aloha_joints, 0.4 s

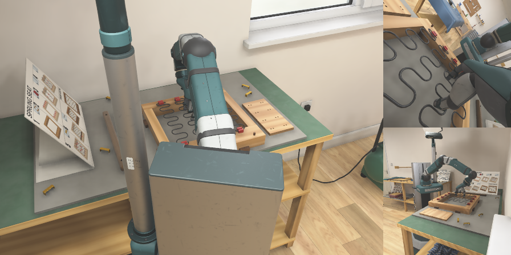R joints -21 50 69 100 166, 523 167 79, -10 12 -99, -85 -52 2, 40, tips 15 9 124, 15 85 126, 6 44 72. Torso joints 569. Base. Camera -540 -33 830, 78 14 -61, 17 -99 -1
[-0.359, 0.868, 1.209, 1.748, 2.899, 0.42, 0.015, 0.009, 0.124, 0.015, 0.085, 0.126, 0.006, 0.044, 0.072, 0.569, 0.000, 0.000, 0.000]

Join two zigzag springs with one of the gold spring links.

[-0.356, 0.857, 1.198, 1.770, 2.897, 0.43, 0.015, 0.008, 0.124, 0.015, 0.086, 0.126, 0.006, 0.044, 0.074, 0.569, 0.000, 0.000, 0.000]
